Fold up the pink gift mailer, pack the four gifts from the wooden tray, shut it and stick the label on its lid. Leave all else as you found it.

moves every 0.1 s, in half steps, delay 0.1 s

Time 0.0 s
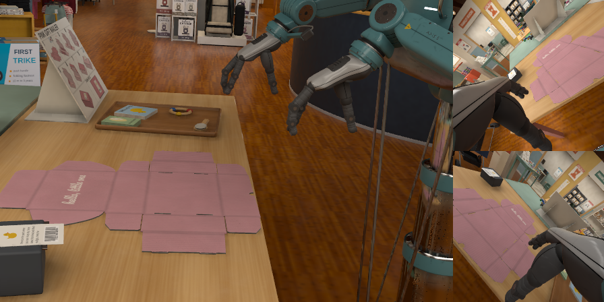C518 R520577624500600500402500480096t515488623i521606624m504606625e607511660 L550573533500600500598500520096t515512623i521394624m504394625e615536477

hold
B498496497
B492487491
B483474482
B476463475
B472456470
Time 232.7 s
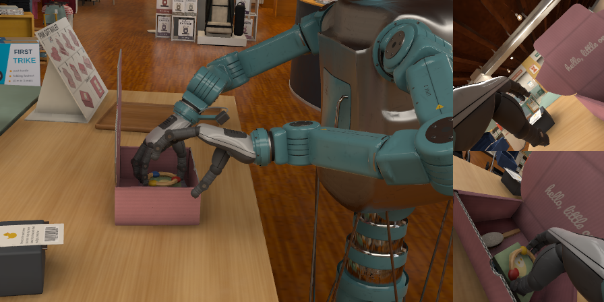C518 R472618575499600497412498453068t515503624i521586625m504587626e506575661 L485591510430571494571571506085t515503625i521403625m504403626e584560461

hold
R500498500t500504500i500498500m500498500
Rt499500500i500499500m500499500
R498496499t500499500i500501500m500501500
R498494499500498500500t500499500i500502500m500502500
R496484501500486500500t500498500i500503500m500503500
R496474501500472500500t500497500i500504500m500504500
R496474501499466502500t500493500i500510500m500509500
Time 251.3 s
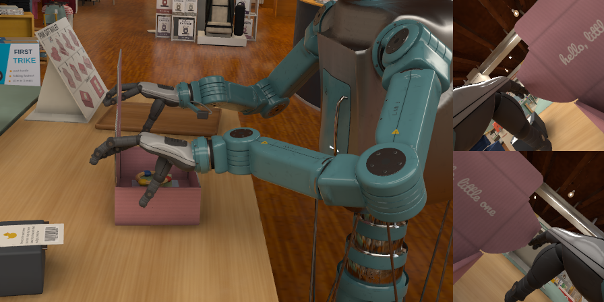C518 R447598616431571487430429487096t515488623i521604625m504606625e537596687 L461597515430571494571571506096t515512623i522394624m504394626e567576471

R543498487 L537500523
R545500482 L538498527
R545500475i503503499 L536498535e506504502
R540498468 L530498542498504501500e496508505
R535500464i504503499 L523500544i504500500
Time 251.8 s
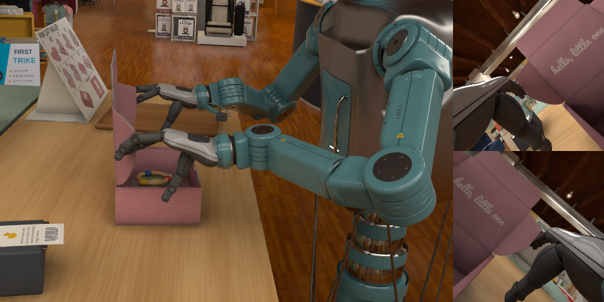C518 R458597613431571487430429488096t515488623i519604625m504606625e542599685 L470597522429571494570571507096t515512623i519394624m504394626e570577471

R527502462i504503499 L516502546
R524502459i503504499 L512502545i503500500
R521502456e496512463 L510502546
R516502459i502503499e495508465 L506502543
R508498473e496506478 L502500528
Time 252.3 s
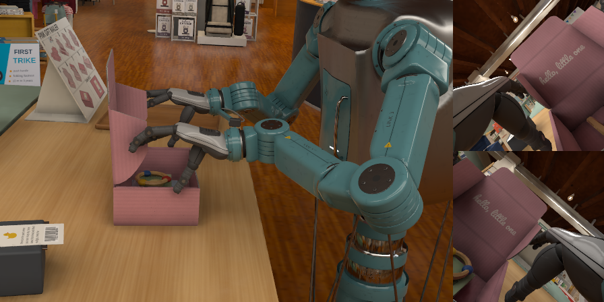C518 R465597602431571487430429487096t515488623i522607624m504606625e543604677 L474597534429570494570571506096t515512623i522394624m504394626e567583476

R502498492i501501500 L500500508
R498500514 L501500488t503501500
R493500531 L502500470t504501500
R490498543 L502500457
R491498547i499500500 L502498449t501500500i500501500
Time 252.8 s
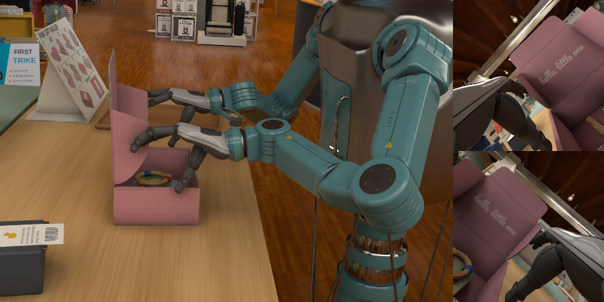C518 R465597605431571487430429487096t515488623i523607624m504606625e543604678 L475597532429571494570571506096t516512623i523394624m504394626e567583476

R490498549i499499500 L505498447t499500500
R493498548e505476547 L506498452i499500499e523462471
R496498530 L502498470i499499500
R497500512i499500500
hold
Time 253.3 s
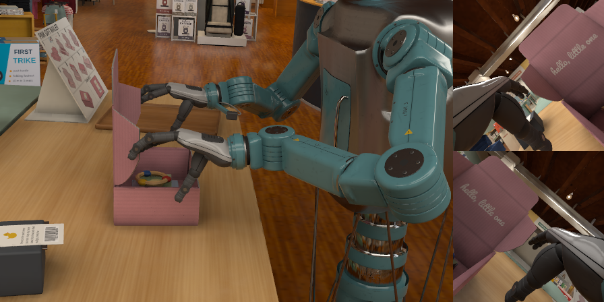C518 R463597615431571487430429487096t515488623i522606624m504606625e544599689 L475597521429570495570571506096t515512623i522394624m504394626e574575468

hold
hold
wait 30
R512464479t500502501i500498501m500497500 L495502496511504491500
R523426457t500508502i500493502m500492500 L490504493522510481500
R528410446t500511502i500489502m500488500 L488502490527512479500
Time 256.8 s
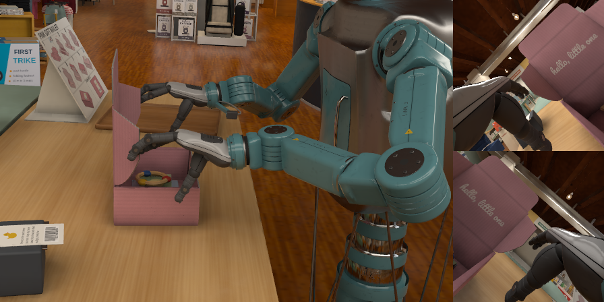C518 R464594614431571487430429487096t515488623i521606624m504605625e543599687 L475597521431572497572569507096t515512623i522394624m504394626e574574468

R527412443t500513501i501490501m500488500e443500423 L490502493527512479500
R523414442499498498500t500510500i501490500m500488500e435492413 L490502493527512479500
R518416438497498495500i500505500m500488500e432484402 L488504490527512479500
R509420432496498491500i500507499m500488500e434472390 L488506492527512479500
R501422425494496486500t500502498i500506499m500488500e437458384 L488504492527512479500
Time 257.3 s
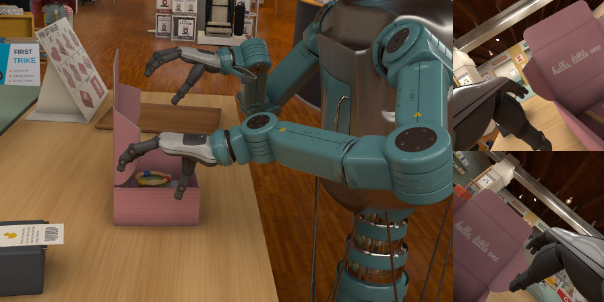C518 R470570598432572485429431487070t515505626i521594626m504586626e528599665 L473598520448582524586550513096t515512623i522394624m504394626e574565464

R493428423492494483500t500507499i500503499m500488500 L490504493527512477500
R488432420491494481500t500510500i500502500m500494500 L490506493527510477500
R482434418491494481500t500511500m500495500e448420419 L488506492527510479500
R478440417490494483500t500511500m500498500e442402448 L490506493527512479500
R468452422492496485500t500510500e451404469 L489504495526510481500
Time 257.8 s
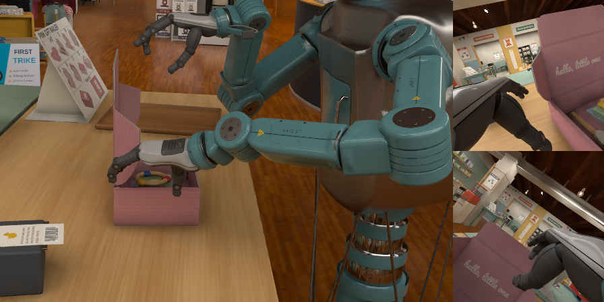C518 R469551576445581477419442488058t515514625i521601625m504572626e513583637 L470600518469582549595528513096t515512623i522394624m504394626e570557462

R459466424493496488500t500501499i500496500m500498499e463412477 L487506494524510480500
R447476423495496490500t500499500i500497500m500500499e470418481 L488508492524510480500
R437488424494498492500t500502500i500493500e475418485 L489506495527510479500
R442508435493498494500t500502500i500489499m500501500e483436493 L488506497527512479500
R457530454495498496500t500503500i500490500m500500501e489462503 L488506497527512479500
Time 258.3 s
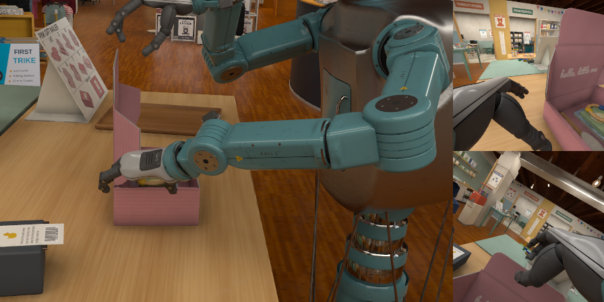C518 R457543555456585472413451488048t515520624i521596626m504570625e503559629 L468601517489571569599507509096t515512623i522394624m504394626e564555463

R474550476i500490500e491486516 L488508497529512479500
R487562494498500499500i500488500e490496528 L488508497529512479500
R498546501i500489500e493502525 L490510499527512479500
Ri500489500 L488512505527510479500
Rt500505499i500499499m500498499 L488514521524510482500
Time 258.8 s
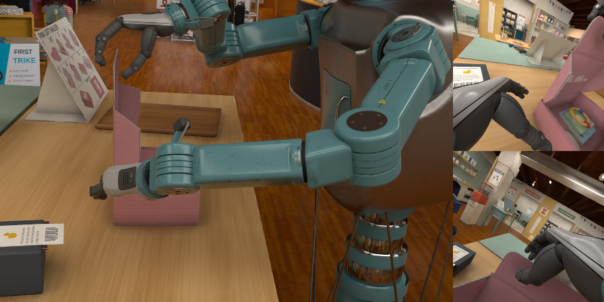C518 R451554548458586470413453489036t515523624i521577626m504570626e500553633 L465603517511551585599486496096t515512623i522394624m504394626e555563470

Rt500499500i500501500m500500499 L490520541519508485500
R499502502t500501500i500498500 L493522554511504491500
Rt500505499i500492499m500499500 L496522559
R500500500t501512497i500489498m500496499 L498518558
Rt500498500i500499500m500501500 L500516552500500500500
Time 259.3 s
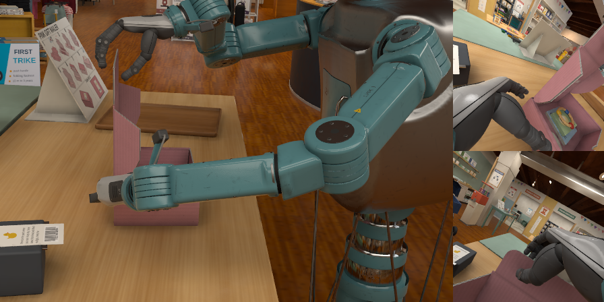C518 R451554548458586470413453489030t515525624i521571625m504570625e500554633 L463607528521536591596476487096t515512623i522394624m504394626e547569478

Rm500502501 L503516540
L505514526
L504508514
hold
hold
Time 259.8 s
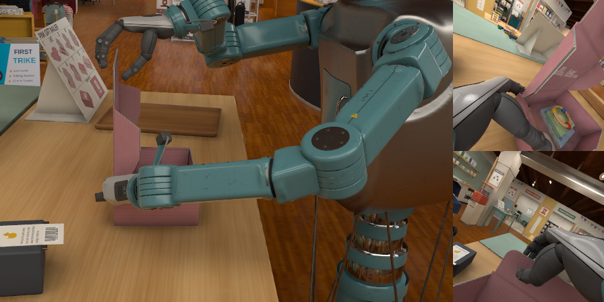C518 R451554548458586470413453489031t515524624i521570625m504570625e500554633 L464610538521536591596476487096t515512623i522394624m504394626e547572479

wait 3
Rm500499500
Rt500504501i500496501m500495500 Lm500500499
Rm500495500
Rt500504500i500495500m500495500
Rt500505500i500493500m500495500 Lt500499500
Rt500505500i500493500m500495500 Lm500500501
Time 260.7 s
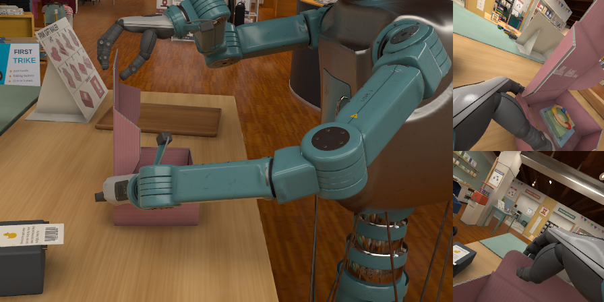C518 R451554548458586470413453489022t515528625i521565626m504565626e500554633 L464611538521536591596476487096t515512623i522394624m504393625e547572479

Rt500504500i500493500m500494500
Rt500505500i500493500m500494500
Rt500505500i500493500m500494500 Lt500500499
Rt500505500i500493499m500494500 Lt500499500
Rt500505500m500494500
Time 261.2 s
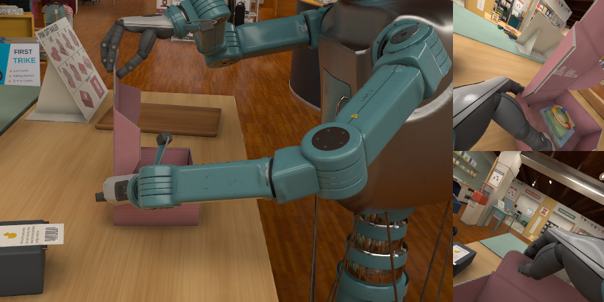C518 R451554548458586470413453489005t515535625i521555626m504556626e500554633 L464611538521536591596476487096t516512622i522394624m504393625e547572479

Rt500506498i499494498m500498499 Lt499500501
Rt501516494i499489495m500497497
Rt502524489i498483492m500495496 Lt500501500
Rt503525489i498482492
Ri498482492m500494497
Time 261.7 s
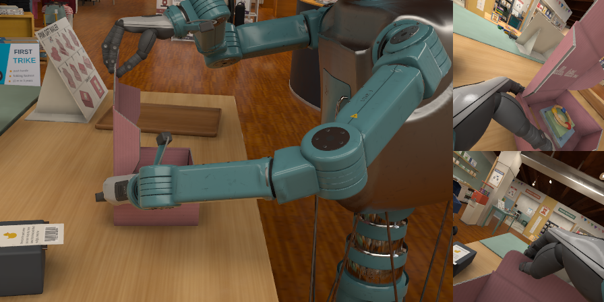C518 R451554548458586470412453489000t516538624i521552625m504551624e500554633 L464611538521536591596476487096t516512623i522394624m504393626e547572479

Lt499500500
Rt502524489
hold
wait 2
R512502501499500510500
R530506504497500524500
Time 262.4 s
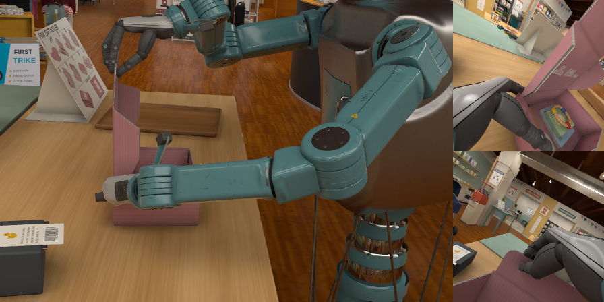C518 R451554548458586470412453489000t516538624i522551625m503551624e500554633 L464611538521536591596476487096t515512623i522394624m504393626e547572479

R542514506497500532500
R542522506496500534500
R538532505496500534500 L500502500
R532544505496500534500e509538519 Lm500501500
R524556503497500532500e510538517
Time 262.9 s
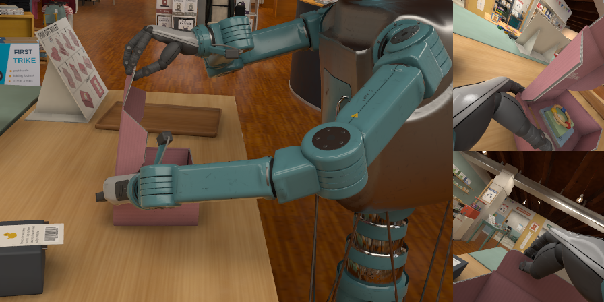C518 R461556549436569467429430491000t516539623i522552626m503551624e501562638 L464611538521536591596476487096t515512623i522394624m504393625e547572479

R516562502497500532500t501520492i497479491m502492496e513540514
R508556500500500523500t501519492i497479491m502492496 Lm501502500
hold
R496516499502500501500t502523490i497482492m500492496
hold
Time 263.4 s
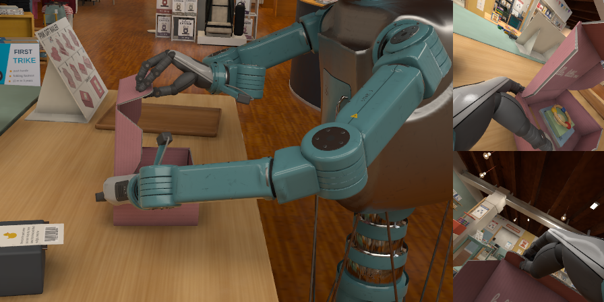C518 R465564550421551465448415493000t516540623i522552626m505554625e504569641 L464611538521536591596476487096t516513623i522394624m505393625e547572479

Rt503522490i497483493 Lm500502500
R499516498t501511496i497492497m500496499
R503526497t500499500i501500500m501500500 Lm499502500
R505534497i504500500m500501500
R505536497t500499500i501501500
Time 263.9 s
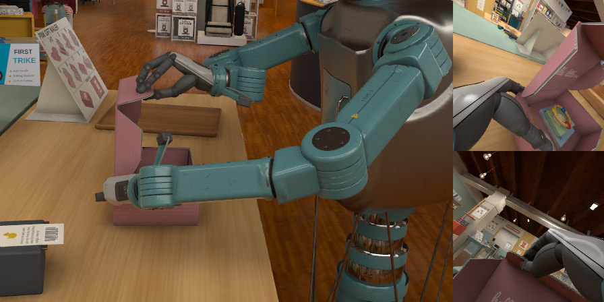C518 R466566550421551465448415493000t516539624i521554627m505555626e504570641 L464611538521536591596476487096t516513623i522394624m504394625e547572479

R503538497t500499499i500501499m500501499 Lt499499500
R499540498t501498499i500502499m500500499
R495540496t501492499i500511498m500505498e506510500
R493538496t500485500i499518498m500509498e504506499
R493536496t500479499i498520498m500514497e504508499
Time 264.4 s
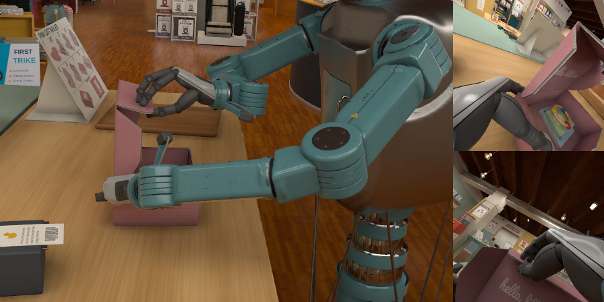C518 R467573550421550465449414493016t516532624i523560626m505566626e506574641 L464611538521536591596476487096t515512623i522394624m504394625e547572479

R490534497t500484501i499514500m500515498 Lm500502501
R488532499t500493501i499506501m500511499
R486530498
R502518501t500502500m499498500 L498496493
R526502503m499495500 L496490484
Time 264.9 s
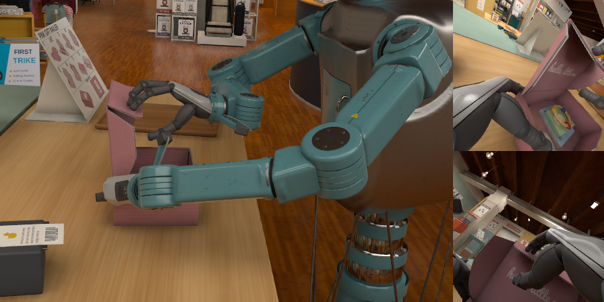C518 R465580550421551465448415493057t515513625i521582626m504589624e507576641 L464611538521536591596476487096t515512623i522394624m504393625e547572479

R552486507i500497500m499493501e503504497 L495484465
R572476510i500497500m500492501e504502493 L497478445m501500500
R560480509m500492500e505504491 L498482449m500499500
R528492504m500494500e502504492
R504500499m500495500e501500496 L499500496t500501500
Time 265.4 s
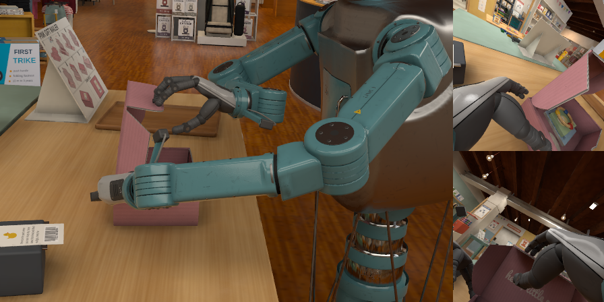C518 R478576551422551465448415493051t516515624i521579626m504582625e508577641 L463606528521536591596476487096t515512623i522394624m504395626e547569478

Ri500500499 L500500500
Ri500501500
hold
Rm501497500
L499502502
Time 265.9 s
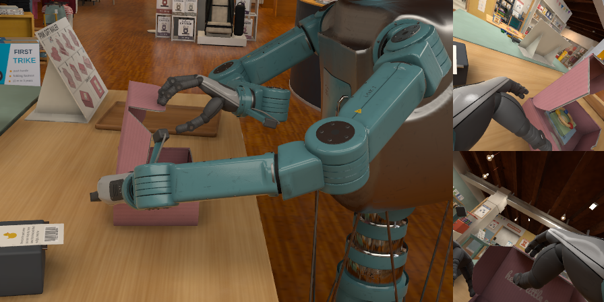C518 R479576551422551465448415493050t516515624i521579626m504579625e508577640 L463606527521536591596476487096t515513623i522394624m504394626e547569478

hold
L500502500
Rm500498500
hold
R499502510499498498500 L499498496t500496501i500507501m500503499
R498502545496492484500 L501492482t500491501i500513501m500508499
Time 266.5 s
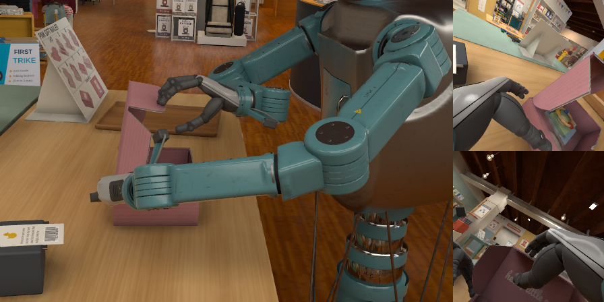C518 R479576551422551465448415493050t516515624i521579626m504579625e508577640 L463607528521536591596476487096t515513623i522394624m504394626e547569478

R497502582495486474500e489496605 L501486467t500489502i500514501m500511500
R496502601494482469500e492486631 L498478464497502503500t500487500i500512500m500513500
R496502601495482467500e504478638 L495470467494504507500t500488500i500512500m500512500
R497504599495482467500m499498500e518468640 L490464478491504510500t500490500i500510500m500512500
R497504599493482467500e532456644 L486464490488506511500t500490500i500505500m500510500
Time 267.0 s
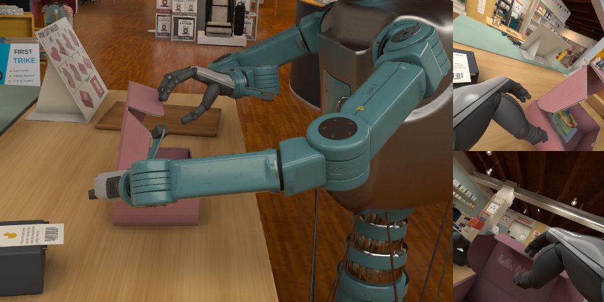C518 R479577571440565454431428488050t516515624i521579626m505579625e507575667 L463602520521539590597478486069t515496624i521414625m504410625e547566476

R492504600493482467500e545446642 L486464498488508511500t500496500i500503500m500505500
R489502597494482469500m500501500e557436635 L485464502488506513500t500497500m500503500
R481500594494482469500e565426621 L486466504490506514500t500501500m500501500
R472498592495482467500 L486466504490506514500t501492499i500506499m500503499
R462500589495480467500 L486466506488506511500t500498500i500501500m500501500
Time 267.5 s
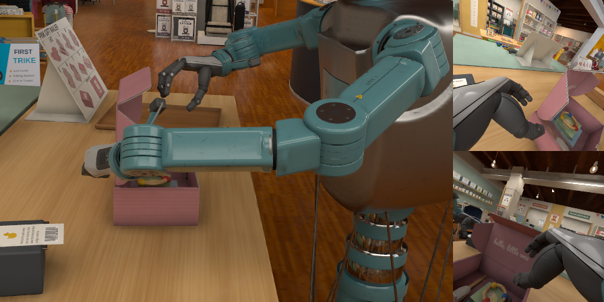C518 R478578597470576442416450478049t516515624i521579626m504579625e520559703 L459593519521550584598488483054t515489625i521420625m504420625e544561476

R457498584494480469500 L486468504488506511500t500494500i500503500m500503500
R462494566493486473500e529436529 L489472503491506510500t500501500i500497500m500500501
R468494547493490479500 L491478502493504509500t500501500m500499500
R469498541497490482500 L493482502494504507500
R463502533497490480500e493492496 L491480502493504509500
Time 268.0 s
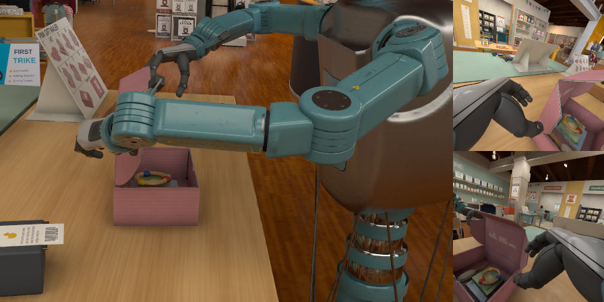C518 R469577616499577436410471467049t516515624i521579626m504579625e531542716 L456585520520560578598496478048t515485624i521422625m504421625e542557476

R449504519496488478500e471514479 L491476504491506510500
R439508501495484476500e447522460 L491476504491506510500
R429506478495484476500e432526441 L493484502
R425508458496486478500e422526424
R423512449497488480500e420522408
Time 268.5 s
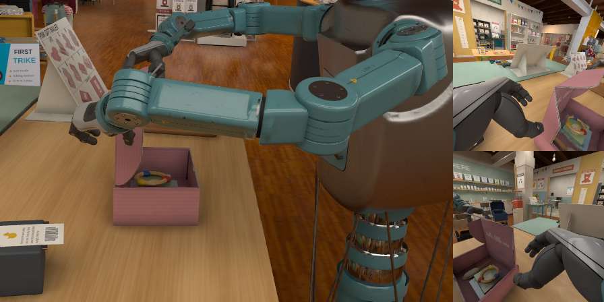C518 R455578619522572434411488457049t516515624i521579626m504579625e521545708 L454580520518566573597502474050t515485624i521421625m504420625e540554477

R426512452497490480500
R454506472
R484502491499500498500 L500500500
hold
hold
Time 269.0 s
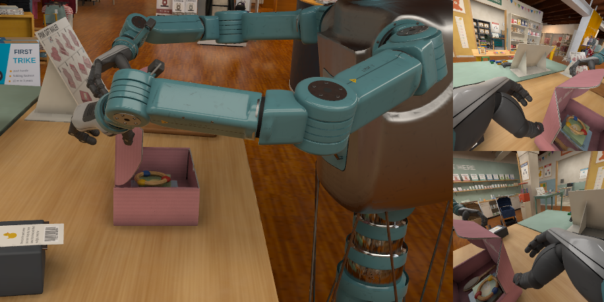C518 R442580610537566435413499450049t516515624i521579626m504579625e507549690 L454580520518566573597501474050t515485624i521421625m504420625e540554477

hold
hold
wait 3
L501498498
Re501522496
Re502540492
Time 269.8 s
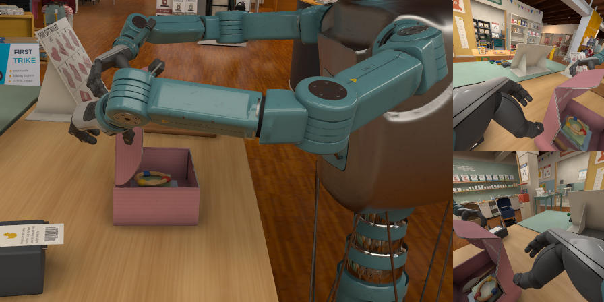C518 R442580610536566434413498450049t516515624i521579626m504579625e507549690 L454580520518566573597502474050t515485624i521421625m504420625e540554477

Re503544488
Re504542487
Re503542482
Re502542480
Re502540478
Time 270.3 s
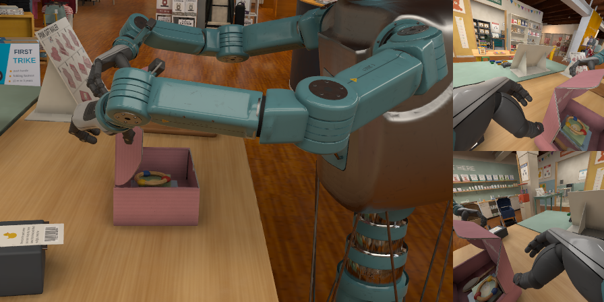C518 R442580610536566434413498450049t516515624i521579626m504579625e508560687 L454580520518566573597502474050t515485624i521421625m504420625e540554477

Re502540471
Re503540468 L500500500
Re502538465
Re501536461
Re500532456
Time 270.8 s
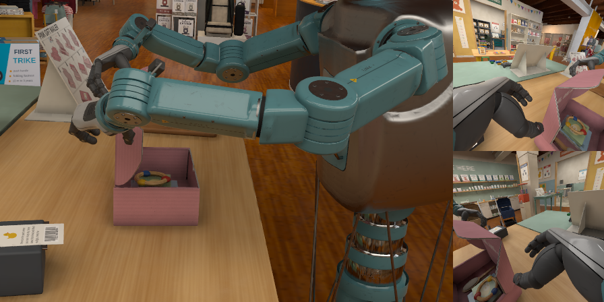C518 R442580610536566434413498451049t516515624i521579626m504579625e509571679 L454580520518566573597501474050t515485624i521421625m504420625e540554477

Re501530454
Re499524454
hold
hold
hold
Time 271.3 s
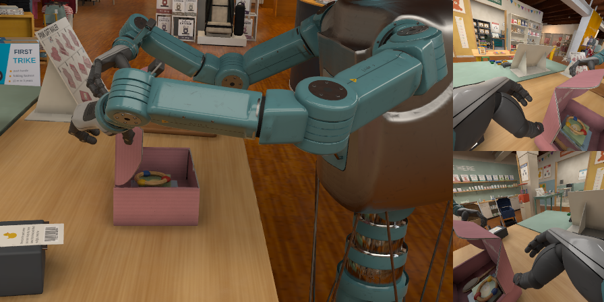C518 R442580610536566434413498450049t516515624i521579626m504579625e509578669 L454580520518566573597502474050t515485624i521421625m504420625e540554477

R513498477500500508500e509520490 L507500527497500510500
R526498453499500516500 L515500550497498518500
R529498448498500514500 L518500553498498514500e524504480
R525500455 L516498546500500506500e511496491
R524502461 L512500545
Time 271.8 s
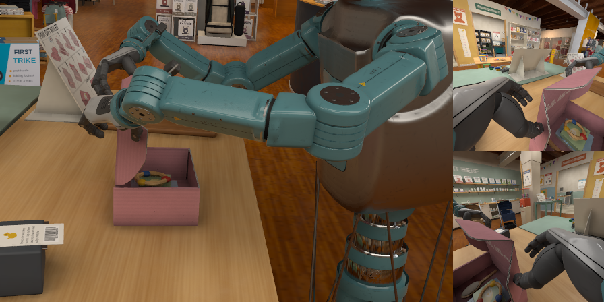C518 R447580601530569434414491451049t515515624i521579626m504579625e512583666 L457580529511569572596510475050t515486624i521421625m504420625e544555474

R525500463499498502500 L513502543499500502500
R529504471499498512500 L521504535499500512500
R535506481497500524500t501500500 L531508523497500524500
R540510493495500532500 L537510515497500532500
R541512501494500534500 L539512509496500536500
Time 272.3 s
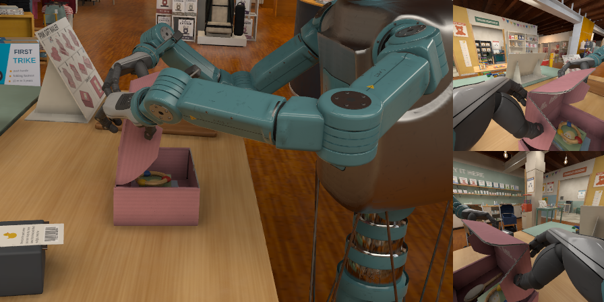C518 R454581594522571433416479450050t514514624i521579626m504579625e517589665 L462581538503571570594521475050t514486624i521421625m504420625e548556471

R540516505494500536500 L538516507496500536500
R538518505494500536500t502500501 L538520507496500536500t502499500
R536522504496500536500 L536522506496500536500
R534524504496500536500 L534524506496502536500
R532526503494500536500t502500500 L533526507496502536500
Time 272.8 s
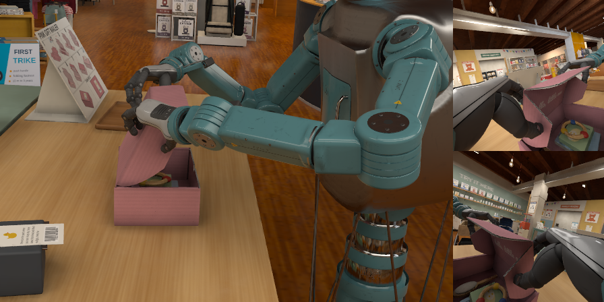C518 R463585595497571430428450452050t514514625i521580626m504579625e533601670 L471585539478571567582551473051t515486624i521420625m504420625e562561466

R532528503494500536500 L531530507496500536500i500502500
R530532504495500538500 L529532506496500536500i500502501
R527534506496500536500t502500500 L526534503496500536500t502500501
R523534509494498534500e556516508 L523534498496500534500
R518530511495498532500i500498499 L521532491496500530500
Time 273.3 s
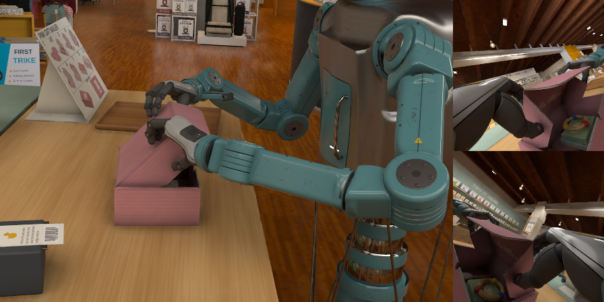C518 R471593596474563427450426455050t515514625i521580626m504579625e550608674 L478593540455562564560574470051t515486625i521420626m504420625e576579470

R510520509496500520500 L513522491497500518500t502499500i499502500
hold
hold
Rt501500499 L499500502500500500500i500502499
R499498502501498498500t501497499i501502500m500503500 Lt501500499e499498498
